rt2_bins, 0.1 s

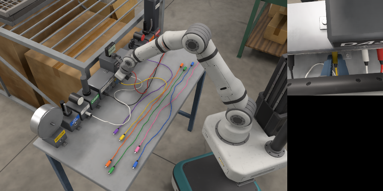R 514 -469 888, 29 -32 -90, -74 -67 0, 12. Base. Camera 711 588 1956, -21 -63 -75, -95 31 0

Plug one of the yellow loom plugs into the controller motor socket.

0 128 128 128 128 128 128 192 128 128 128
